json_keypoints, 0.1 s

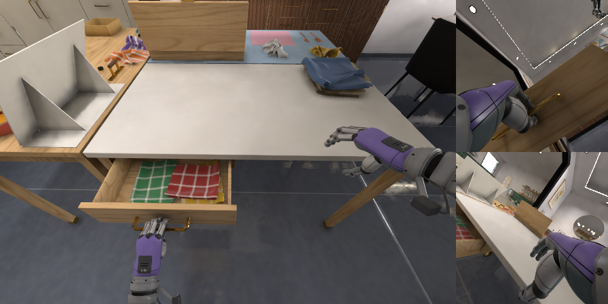R 458 -284 901, 38 18 -91, 82 39 42, 67, tips 15 6 124, 21 87 125, 3 88 125, -12 88 122. L 362 193 700, 91 0 -42, -42 0 -91, 0, tips 14 -43 122, 21 -50 124, 3 -47 123, -13 -48 122. Base. Head 0 50. Camera 179 0 1253, 64 0 -77, 0 -100 0
{"right": {"points": [412.2, -306.0, 1009.5, 422.5, -300.6, 882.4, 493.6, -267.1, 919.3], "thumb": [14.9, 5.8, 124.3], "index": [21.1, 87.4, 125.5], "middle": [3.5, 87.8, 125.4], "ring": [-12.5, 88.1, 121.9]}, "left": {"points": [253.5, 193.4, 750.1, 358.2, 192.9, 690.6, 366.6, 193.0, 708.8], "thumb": [14.5, -43.2, 122.3], "index": [20.8, -50.0, 123.6], "middle": [3.2, -46.6, 122.6], "ring": [-12.6, -48.0, 122.0]}, "base": [0.0, 0.0, 0.000], "head": [-0.002, 0.872]}

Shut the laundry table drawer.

{"right": {"points": [412.1, -306.2, 1009.5, 422.3, -300.8, 882.4, 493.6, -267.3, 919.3], "thumb": [15.0, 5.5, 124.3], "index": [21.1, 87.6, 125.5], "middle": [3.5, 88.0, 125.4], "ring": [-12.4, 88.3, 121.9]}, "left": {"points": [272.4, 193.4, 751.8, 377.2, 192.9, 692.6, 385.6, 193.0, 710.8], "thumb": [19.9, -71.0, 106.7], "index": [19.5, -35.5, 115.9], "middle": [4.3, -41.6, 119.9], "ring": [-12.6, -47.9, 122.0]}, "base": [-0.1, 0.0, 0.000], "head": [0.000, 0.869]}
